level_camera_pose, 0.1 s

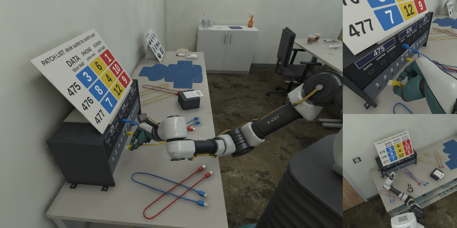R -150 525 525, -62 77 -17, -26 1 97, 1, tips 16 36 124, 16 59 125, 6 45 63, -10 43 56, -22 42 51. Base. Camera 683, 0 58 81, 100 0 0
R462631381438577483474501597001t500500500i500500500m500500500r500500500l500500500 B500500500

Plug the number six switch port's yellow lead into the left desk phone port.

R463626384437577493490500599000t503522491i505478490r500501500
